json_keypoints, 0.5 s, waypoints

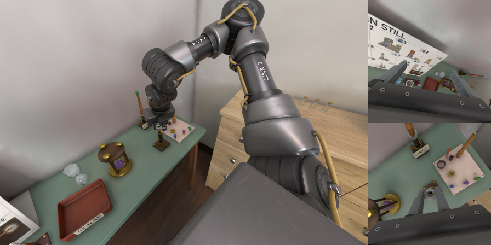R 500 -250 136, 40 -7 -91, -17 -99 0, 28. L 488 347 328, 59 -23 -78, 22 -88 43, 110. Base. Head -42 39. Camera 114 -57 492, 58 -52 -63, -67 -74 0
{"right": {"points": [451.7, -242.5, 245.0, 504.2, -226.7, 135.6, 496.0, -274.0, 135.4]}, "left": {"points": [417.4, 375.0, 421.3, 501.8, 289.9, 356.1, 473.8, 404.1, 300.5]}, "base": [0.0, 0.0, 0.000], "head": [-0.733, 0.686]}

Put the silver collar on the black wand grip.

{"right": {"points": [452.3, -241.9, 219.4, 505.0, -229.1, 110.2, 497.7, -271.7, 110.2]}, "left": {"points": [417.4, 374.9, 421.3, 501.8, 289.8, 356.1, 473.9, 404.0, 300.5]}, "base": [0.0, 0.0, 0.001], "head": [-0.731, 0.685]}
